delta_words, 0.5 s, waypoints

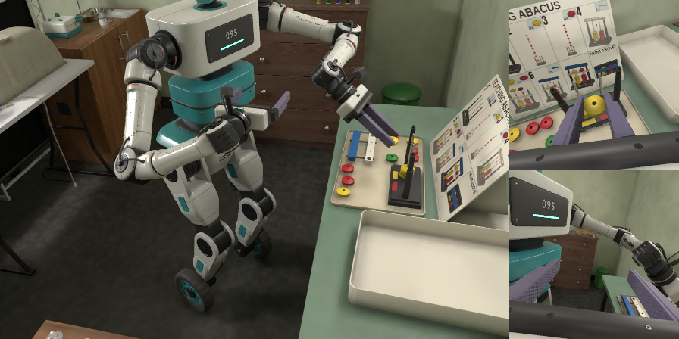R -10 535 1094, 35 7 93, 94 -3 -35, 128. L 346 673 1061, 69 61 -39, -49 0 -87, 37. Base. Camera 1645, -3 58 81, 100 6 0

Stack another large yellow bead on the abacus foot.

R right 0 L right 63 up 34 away 7 ccw 7 close 10 B500500500
